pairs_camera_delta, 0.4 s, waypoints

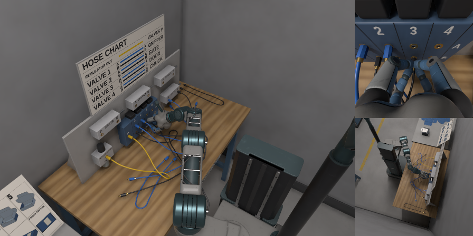R -143 27 1498, -65 18 74, 76 17 63, 7, tips 0 -10 155, 9 0 155, 0 16 158, -16 0 158. Base. Camera 1146, 1 -73 -69

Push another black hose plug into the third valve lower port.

position x=-5 y=-4 z=+1 rotation rx=+0.3 ry=+0.0 rz=+0.1 grip=-7 thumb thumb_x=+0 thumb_y=+10 thumb_z=-6 index index_x=-16 index_y=+0 index_z=-10 middle middle_x=+0 middle_y=-24 middle_z=-14 ring ring_x=+25 ring_y=+0 ring_z=-15 | base forward=+0 left=+0 turn_left=+0.0
